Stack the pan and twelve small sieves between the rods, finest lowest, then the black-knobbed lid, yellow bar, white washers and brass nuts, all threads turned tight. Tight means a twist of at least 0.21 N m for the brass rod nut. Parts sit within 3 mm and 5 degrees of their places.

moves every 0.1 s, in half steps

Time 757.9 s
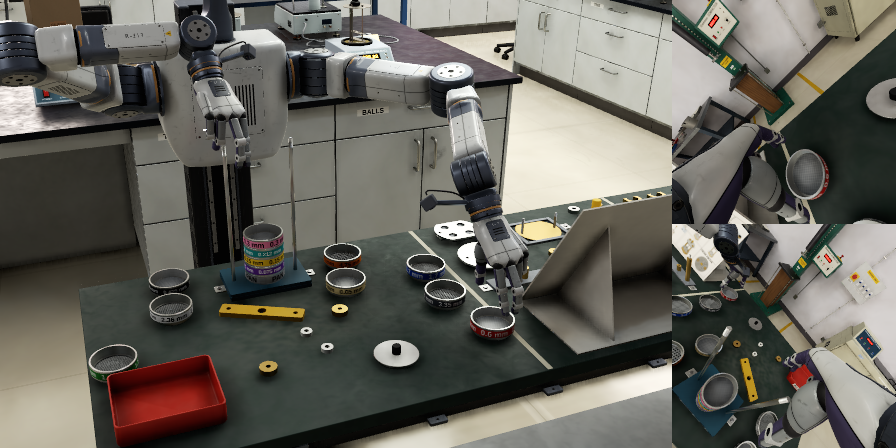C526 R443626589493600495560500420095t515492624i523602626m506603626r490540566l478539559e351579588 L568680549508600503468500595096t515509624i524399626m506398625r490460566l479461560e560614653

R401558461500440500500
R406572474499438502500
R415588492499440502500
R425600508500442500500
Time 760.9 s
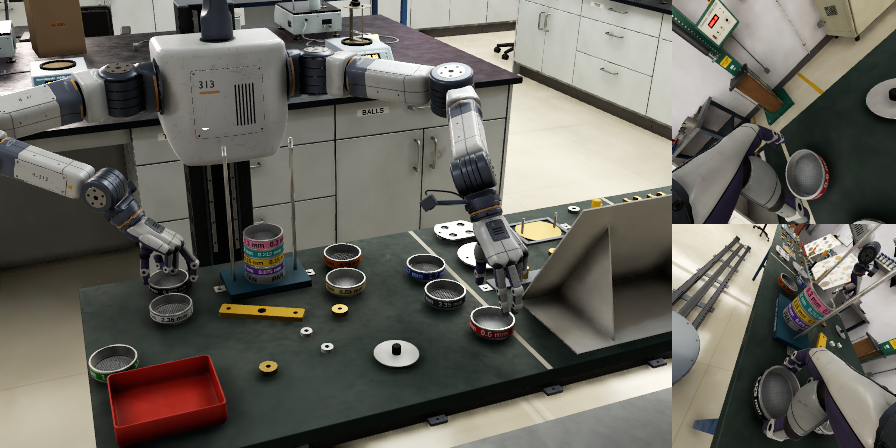C526 R410693591499600491600500497074t515504625i524593625m506593625r490540562l479540556e310619611 L568679549508600503468500595096t515509624i524399626m506398625r490460566l479461560e560614652

R500464500r500500497l500500498
R501430498500502500500
R504398495500506500500m500488499r500501497l500500498
R508378493500510500500
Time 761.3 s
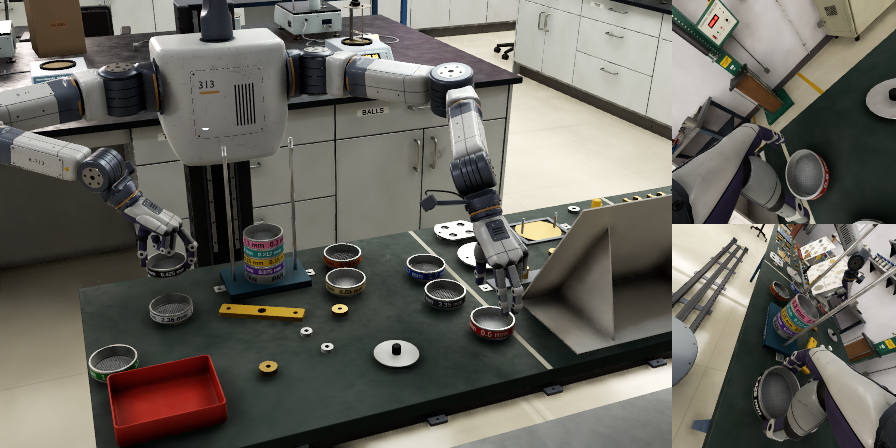C526 R410679590499600491600500495074t515504625i524593626m506593625r490540559l479540554e308616613 L568679549508600503468500595096t515509624i524399626m506398625r490460566l479461560e560614652

R512370488500516500500r500501498l500501498
R518366482500522500500e512460486
R523364480503528499500e522452473
R526368479502532501500r500501499l500501499e528450465
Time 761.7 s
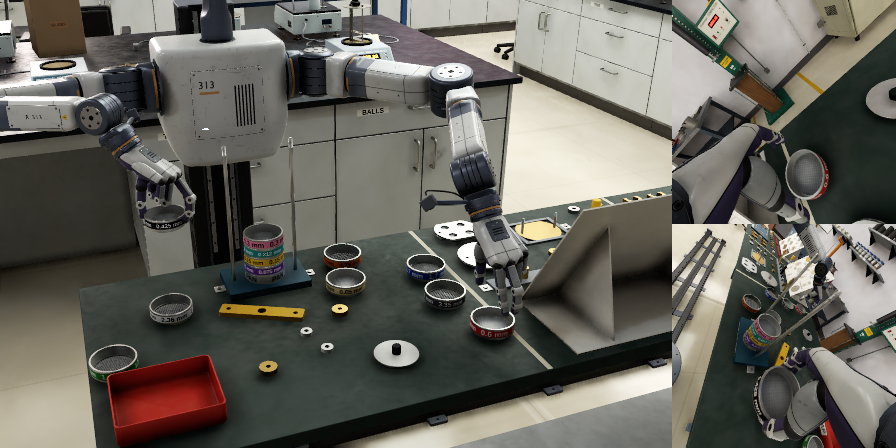C526 R414651587498600491598500480074t515504625i524593626m506593625r490541557l478541552e310608611 L568680549508600503468500595096t515509624i524399626m506398625r490460566l479461560e560614653

R528368478500534500500e537446460
R535370479500536500500e548434457
R544376484500540500500r499501499l500501499e562422455
R558386495500546500500e581412453
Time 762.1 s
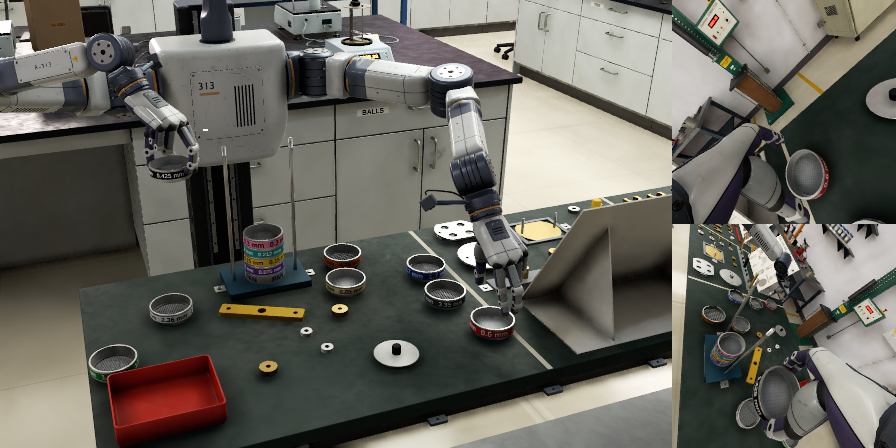C526 R421624583496600492589500455074t515504625i524593626m506593625r490542556l478542551e320595602 L568679549509600503468500595096t515509624i524399626m506398625r490460566l479461560e560614653

R574398507500552500500e599398457
R591420522500556500500e620388465
R602446537500558500500e636386477
R607478546500556500500e646400489
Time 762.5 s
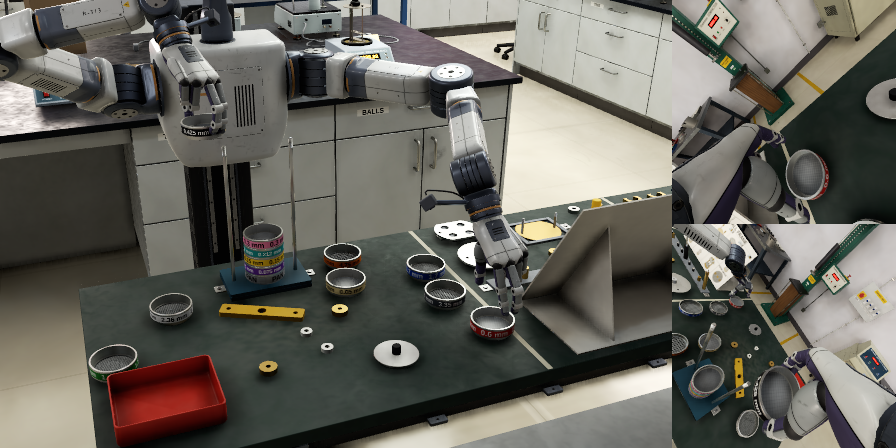C526 R438607587493600495565500424074t515504625i524593626m506593625r489543556l478542551e344572595 L568679549508600503468500595096t515509624i524399626m506398625r490460566l479461560e560614653

R603506548500552500500e648418501
R588538543500544500500e632446502 Le498494499
R565568532500532500500e606476496
R539596517500520500500e576504486
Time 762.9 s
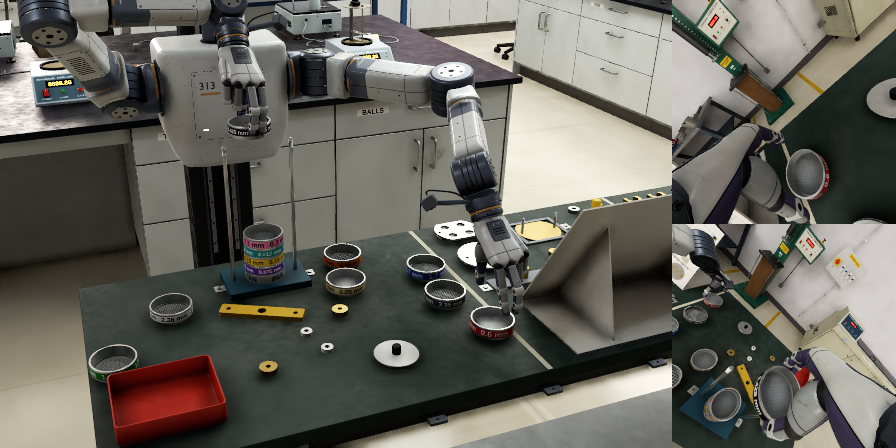C526 R457614596491600497537500407074t515504625i524593626m506593625r489543556l478542551e372560595 L569679549508600502468500595096t515509624i524399626m506398625r490460566l479461560e560613652

R517620506499510497500e553528475
R505632503e540542468
R499630502e538548467
R499608502e534546472
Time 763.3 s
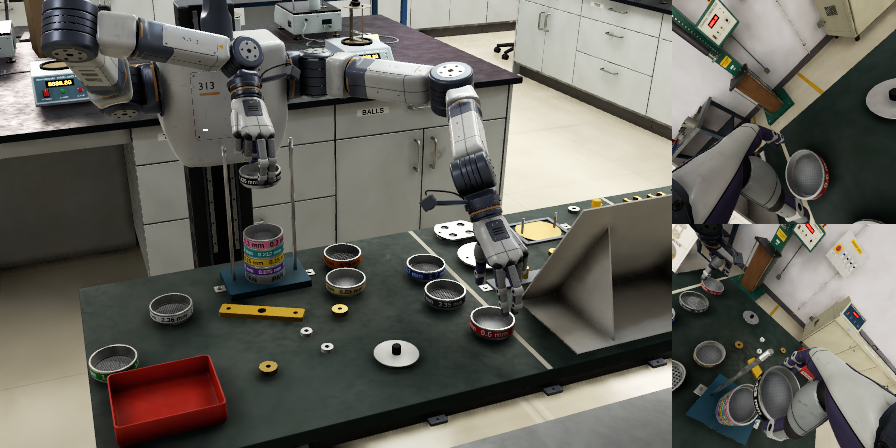C526 R459640597492600497533500406074t515504625i524593626m506593625r489543556l478542551e382568589 L568679549508600503468500595096t515509624i524399626m506398625r490460566l479461560e560613652

R499580502e528536480
R499550502
R500520500500500500500
hold
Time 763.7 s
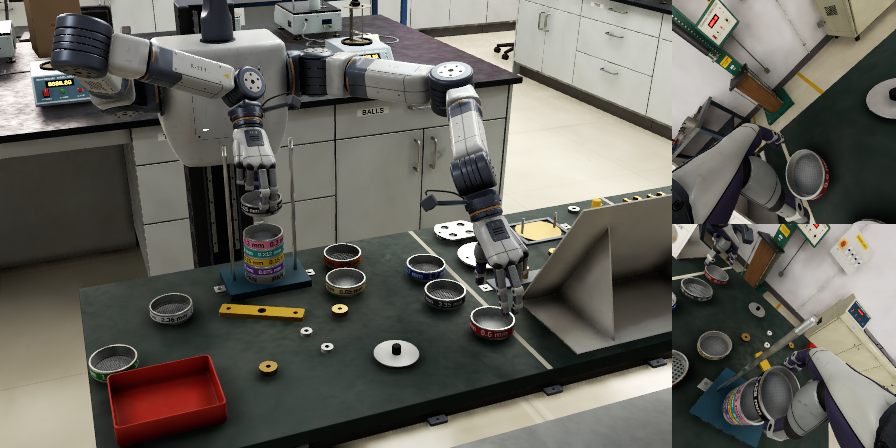C526 R459652597492600497533500406074t515504625i524593626m506593625r489543556l478542551e386573586 L568680549508600503468500595096t515509624i524399626m506398625r490460566l479461560e560613652

hold
hold
R500512500 L498516499500502500500
R498530499 L498534499
R498544499 L501550498
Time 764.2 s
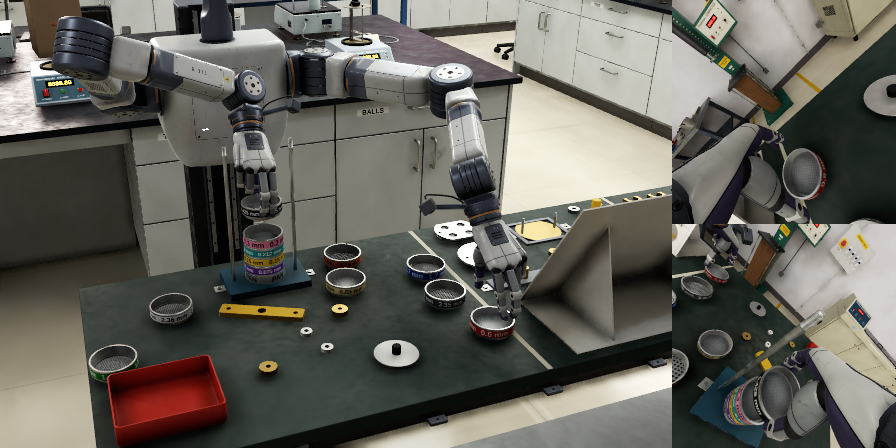C526 R459655597492600497533500406074t515504625i524593626m506593625r489543556l478542551e387575585 L568683549509600503469500595096t515509624i524399626m506398625r490460566l479461560e560615652

R500546500 L501554498t500493500i500503499m500506500
R499538502 L500546500t500487500i500509499m500512500
R499524502 L500532500i500509499m500511500
R500514500 L500516500t500497500i499500500m500502500
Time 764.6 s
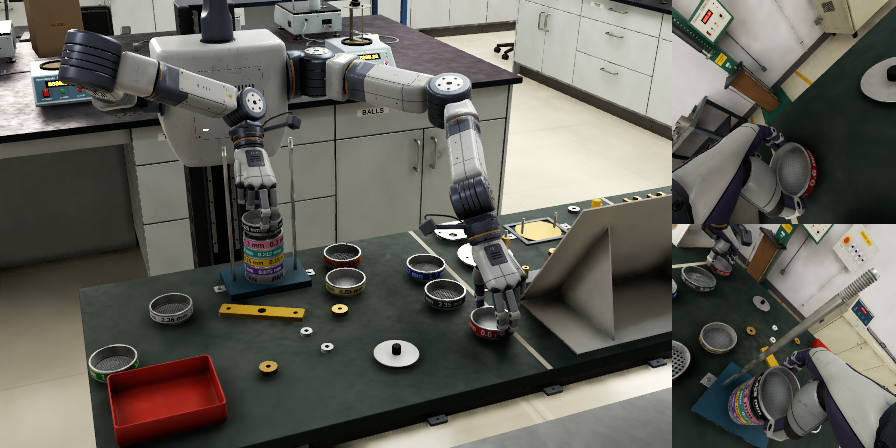C526 R459662597492600497533500406074t515504625i524593626m506593625r489543556l478542551e390579583 L569692549508600503469500595077t515499624i524407625m506407625r490460566l479461560e559619650

R500512500 Lt500491501i499503501m500504500r500500498l500500498
R501512498e506502501 Lt501482501i499508502m500508500r500500497
R501512498 Lt501479500i500510501m500511499r500500497l501500497
Rt502522498i498488500 L500500500t501478499i500511500m500512499r500500497
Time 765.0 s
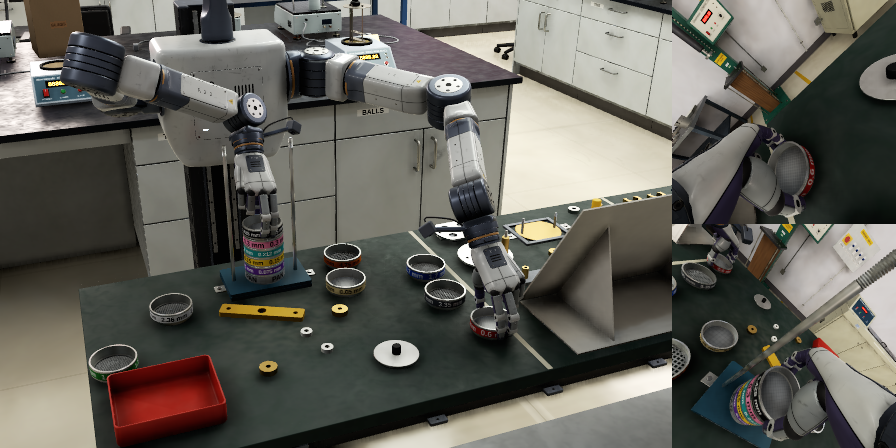C526 R459665597492600497533500406074t515504625i524593626m506593625r489543556l478542551e391580583 L568693549508600503469500595074t515496625i523407626m506407625r490460563l479461557e559620650

Lr500500497l501499498
Lr500500497l500500498
Rt501522499i499490501m501489500 Lr500500497l500500498
Rt500515500i499493501m501493500
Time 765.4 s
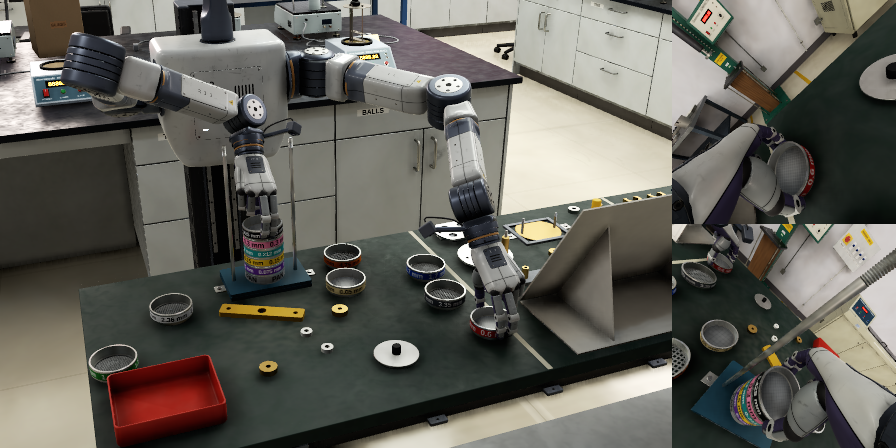C526 R459665597492600497533500406074t516504624i523593626m506592625r489543556l478542551e391581583 L568693549508600503469500595074t515496625i524407625m506408625r490460560l479461554e559620650

R500500500t500505500i500498500m500498500 Lr500499497l500499498
Rt500499500i500501500m500501500
Rt500497500i500503500m500503500
Rt500495500i500505500m500505500 Li499510501r500499499l500499498
Rt500488499i500510499m500511499r500500503l501498503
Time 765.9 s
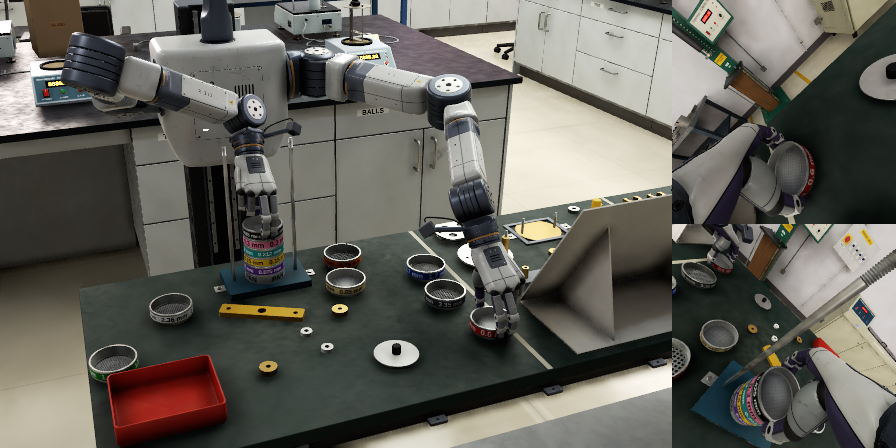C526 R459665597492600497533500406081t516500624i523597626m506596625r489543556l478542551e391581583 L568693549508600503469500595074t515496625i524407626m506408625r490459557l478459552e559620650

Rt499491500i500506500m500507500r500499504l501497504
Rt499495500r500498507l500499503 Lt502479499r500499499
Rr500499504l501498503
Rr500501503l501498503
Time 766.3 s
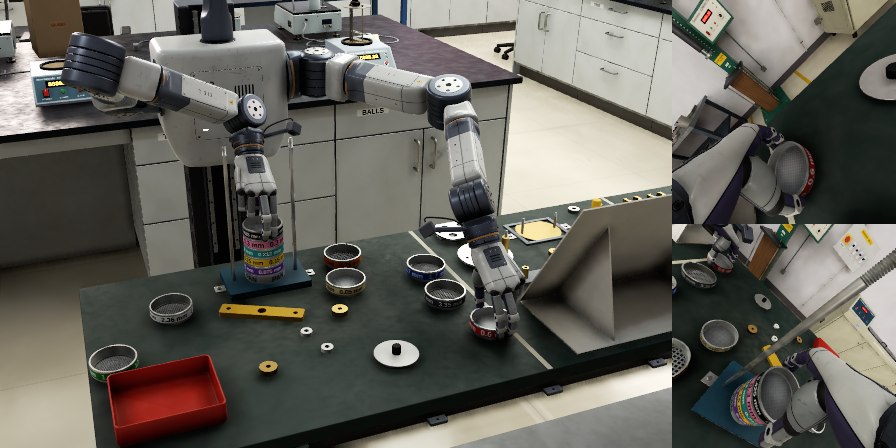C526 R459665597492600497533500406096t515491624i523603625m506603625r490541562l478540555e391581583 L568693549508600503469500595074t516496625i524407626m506408625r490458556l478459551e559620650

Rr500500502
Ri501499500r500500502
R500496500l500500501
R500476500r500500502
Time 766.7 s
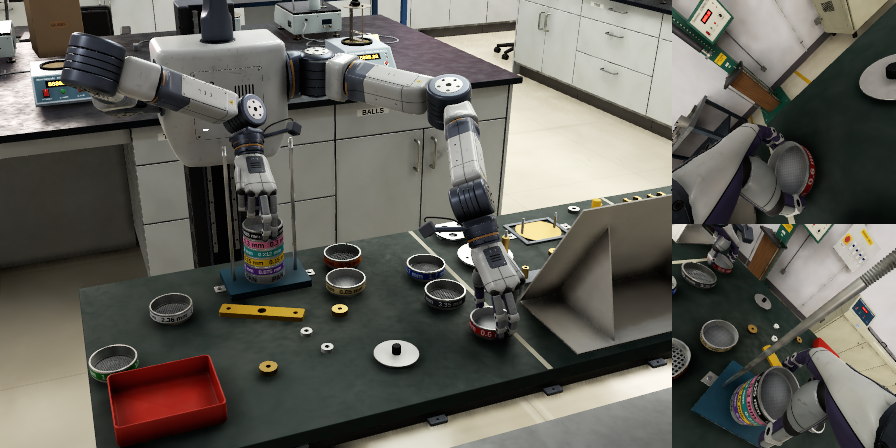C526 R459665597492600497533500406096t515491624i524601626m506603625r490541564l479538558e391581583 L568693549508600503469500595074t516496625i524407626m506408625r490458556l478459551e559620650

R500448500i500501500l500501501 L500496500
R500414500r500499501 L500476500
R500388500l501501501e459440529 L497450501e505472507
R499378502e459438533 L485416504e509456513
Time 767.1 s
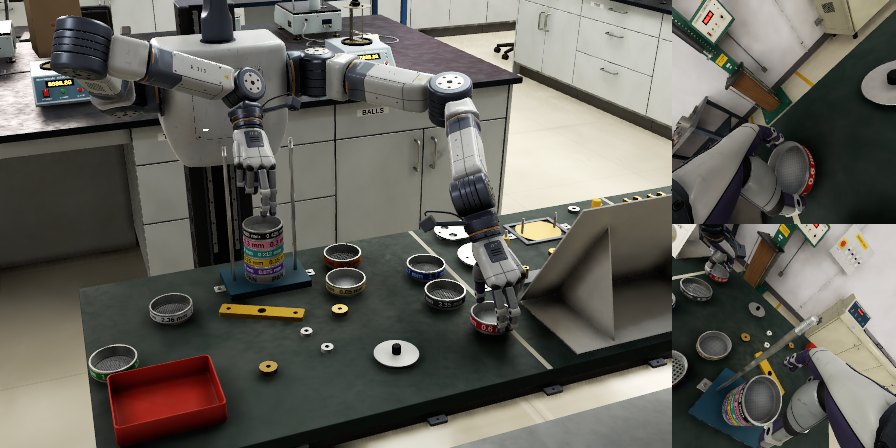C526 R459649597492600497533500406096t515491624i524603625m506603625r490540566l478539559e385572586 L568688549508600503469500595074t516496625i524407626m506408625r490458556l478459551e559617651

R497384501e462448533 L471394510e512448521
R498410490502504501500 L449386517t499479499r499499500e512446526
R497436474502508501500 L430392526e509450522
R494462439500516500500 L414400529e505452518
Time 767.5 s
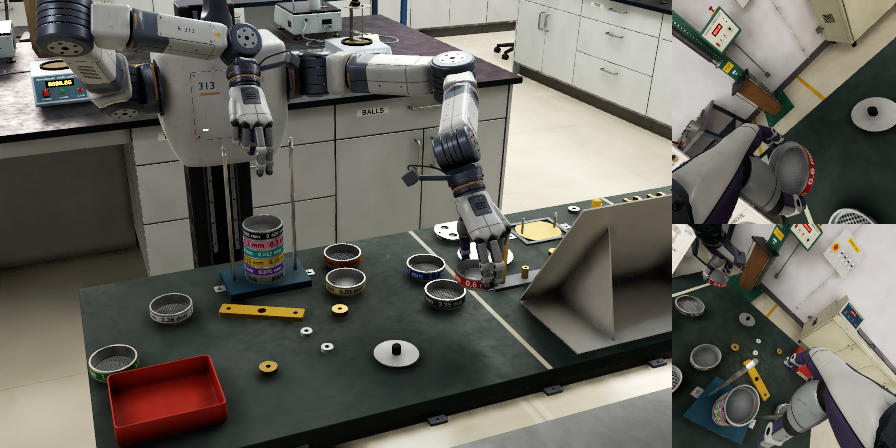C526 R459629595492600498530500405096t515491624i524602625m506603625r490540566l479539559e378564591 L558666553509600502469501595074t516496625i524407626m506408625r490457556l478459551e562607656

R488484405500524500500 L405410531502498501500e499454511
R476506386500530500500 L397416532e494454504
R461520379500534500500 L392418534
R443534385498534499500 L390424538
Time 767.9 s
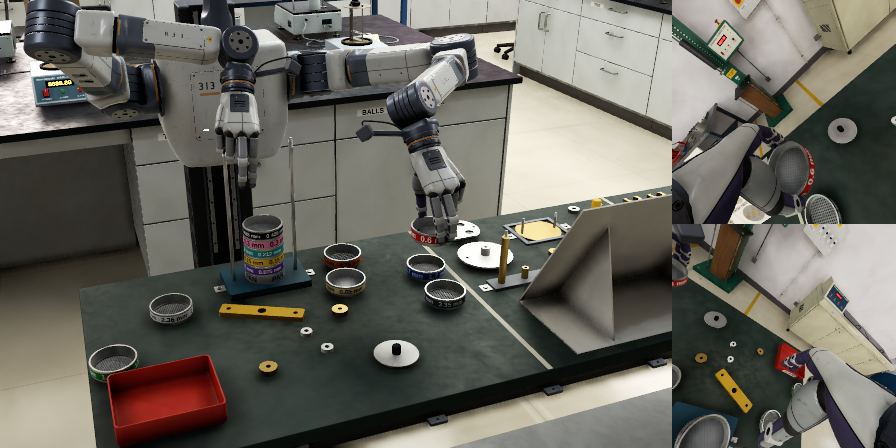C526 R454629573491600500510501401096t515491624i524602625m506603625r490540566l479539559e373568589 L537647560509600502468501595074t515496625i524407626m506408625r490457556l478459551e561597658

R428544393497534501500 L392426539
R414552402497534501500e450534489 L389426541e477450484
R407554408500534500500e448532492 L389428544502498501500
R404556415500532500500e447534494 L388430547
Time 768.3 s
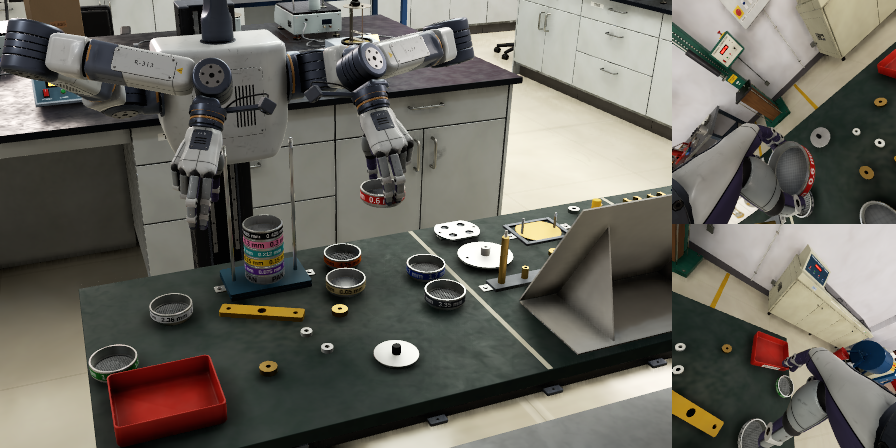C526 R437639552492600502486501401096t515491624i524602625m506603625r490540566l479539559e363576586 L515632568509600502468501595073t515496625i524407626m506408625r490457556l478459551e557587655

R401558420497532501500e449538495 L390432548
R402562423497532501500e453542495 L390434551
R404566424500530500500e460542496 L389436555
R408576428500528500500e467544495 L388440556
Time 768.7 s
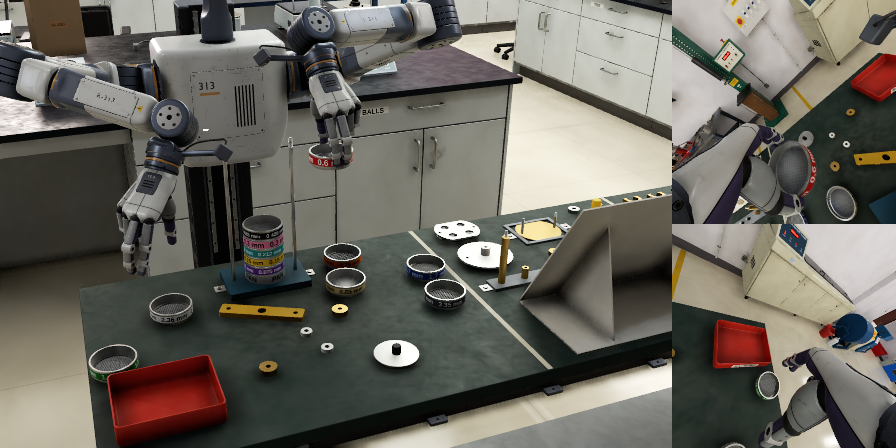C526 R417652535492600504464501407096t515491624i524602625m506603625r490540566l479539559e353584585 L492618579509600502467501595073t515496625i524407626m506409625r490457556l478459551e548576650

R414584434497526501500e478546491 L389446559t502479499i499511500
R429596445497522501500e488550488 L389462559
R447598458498516499500e498552486 L394482557
R468586475500510500500e503542488 L414514549
